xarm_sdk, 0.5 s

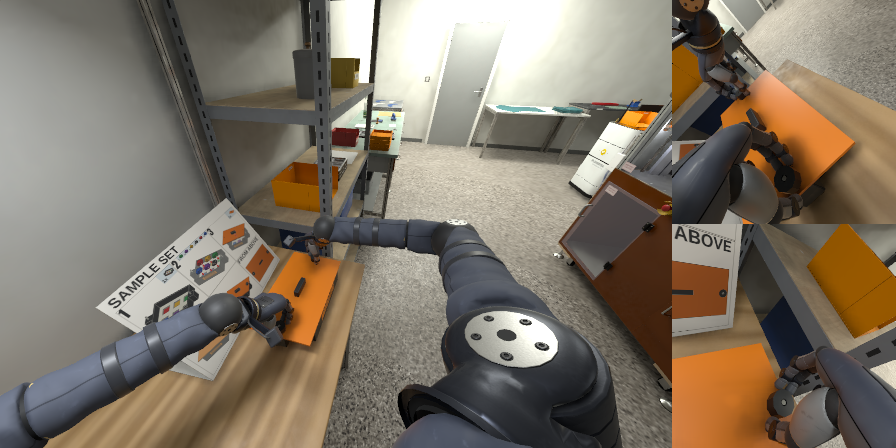R 605 -373 72, 0 -1 -100, 95 -32 0, 33, tips 15 23 124, 24 71 125, 6 71 125, -10 41 61, -22 39 55. L 453 -150 73, 0 1 -100, -39 92 1, 34, tips 15 -22 125, 24 -71 125, 6 -71 125, -10 -40 61, -22 -40 55. Base. Head -41 36. Camera 117 -57 637, 61 -52 -59, -65 -76 0
right.set_servo_cartesian([605.2, -372.7, 71.8, -179.9, 0.6, 71.4])
right.set_gripper_position(291)
right.move_thumb(15.2, 23.0, 124.1)
right.move_index(23.7, 70.7, 125.3)
right.move_middle(6.1, 71.1, 125.4)
right.move_ring(-9.7, 40.5, 60.9)
right.move_little(-21.6, 39.0, 55.2)
left.set_servo_cartesian([452.9, -149.7, 72.9, 179.6, -0.1, -156.8])
left.set_gripper_position(300)
left.move_thumb(14.5, -21.9, 124.6)
left.move_index(23.9, -70.7, 125.3)
left.move_middle(6.1, -71.0, 125.2)
left.move_ring(-9.7, -40.4, 61.5)
left.move_little(-21.7, -39.9, 55.0)
base.move(0.0, 0.0, 0.0)
head.move(-40.5, 36.1)

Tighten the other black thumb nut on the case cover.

right.set_servo_cartesian([604.1, -374.4, 71.5, -179.6, 0.2, 112.1])
right.set_gripper_position(295)
right.move_thumb(15.7, 23.4, 124.1)
right.move_index(23.8, 70.2, 125.5)
right.move_middle(6.1, 70.7, 125.3)
right.move_ring(-9.7, 40.0, 65.1)
right.move_little(-21.6, 39.4, 59.4)
left.set_servo_cartesian([453.4, -150.5, 73.8, 179.7, 0.2, -115.5])
left.set_gripper_position(299)
left.move_thumb(14.6, -21.7, 124.6)
left.move_index(23.8, -71.2, 125.3)
left.move_middle(6.0, -70.3, 125.4)
left.move_ring(-9.6, -39.6, 64.8)
left.move_little(-21.6, -39.0, 58.2)
base.move(-0.1, 0.0, 0.0)
